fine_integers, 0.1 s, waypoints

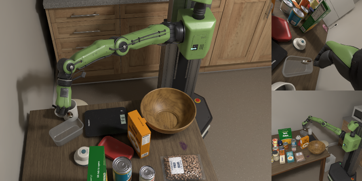R 490 -743 174, 0 -28 -96, 100 -1 1, 0, tips 14 40 125, 17 50 125, 7 44 66, -10 42 60. Camera 1406 -569 1255, -68 12 -72, 15 99 2
49003,-74308,17424,20749,20615,-2893,0,1398,3986,12476,1708,5018,12529,651,4388,6635,-1011,4206,5959

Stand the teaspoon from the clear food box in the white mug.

47929,-74418,17639,20747,20615,-2896,0,1518,4723,12248,1754,4432,12331,650,4383,6621,-1009,4204,5969
